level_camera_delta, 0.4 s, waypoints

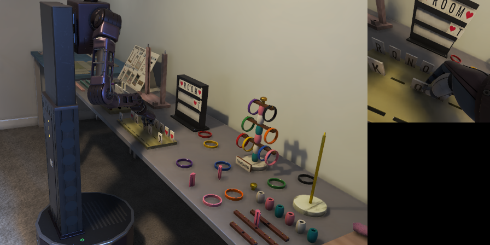R -147 701 1827, -14 94 30, 90 0 43, 0, tips 13 31 105, 14 45 106, 6 37 62, -8 34 55, -18 33 50. Base. Camera 738, 2 35 94, 100 -6 0

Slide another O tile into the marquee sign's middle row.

R500481500500500500501t501507497i501492497m500500497r500500497l500500498 B500500500
